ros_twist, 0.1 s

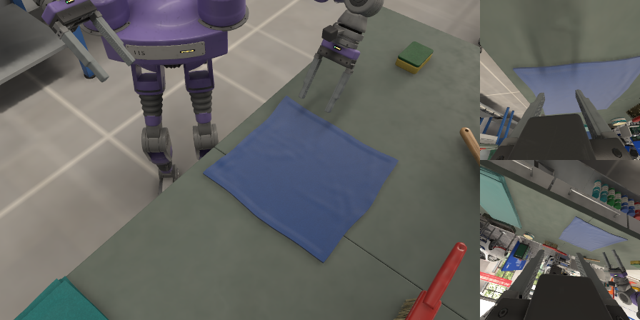R 487 -44 1117, 53 58 -61, -83 52 -22, 63. L 417 375 933, 41 -38 -83, 71 70 2, 62. Camera 1088 129 1607, -60 6 -80, 8 100 1

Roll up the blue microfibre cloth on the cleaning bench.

right_twist: {linear: {x: 0.041, y: 0.193, z: -0.192}, angular: {x: -1.30, y: -0.30, z: 0.50}}
right_gripper: {position: 0.057}
left_twist: {linear: {x: -0.067, y: -0.077, z: 0.021}, angular: {x: 0.02, y: 0.00, z: 0.00}}
left_gripper: {position: 0.057}
